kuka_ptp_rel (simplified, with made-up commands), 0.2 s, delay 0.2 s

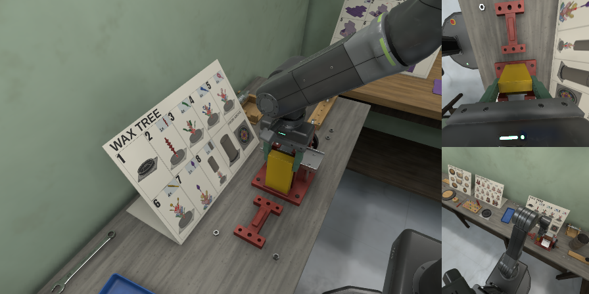R joints 5 31 100 0 48 85, 470 -104 127, 0 0 -100, 100 0 0, 65. Torso joints 454. Camera 326 355 626, 42 -59 -69, -84 -54 -5

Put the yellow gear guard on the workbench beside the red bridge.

PTP_REL {A1 -0.12, A2 -1.24, A3 -0.43, A4 0.00, A5 1.67, A6 0.11}
GRIP(51.7)
